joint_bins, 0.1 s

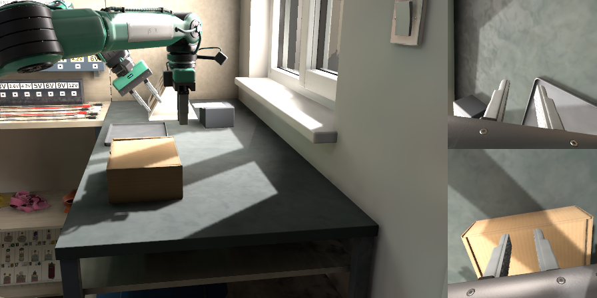R joints 108 18 -103 65 109 -91 43, 718 -106 158, -1 0 -100, 3 -100 0, 30. L joints 119 40 -115 112 72 -67 -11, 651 182 140, 59 3 -81, -81 -4 -59, 34. Torso joints 480. Base. Camera 635 -1148 394, 17 94 -29, 99 -17 1

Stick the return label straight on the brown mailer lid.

128 128 128 128 128 128 128 71 128 139 125 131 114 134 127 79 128 128 128 128
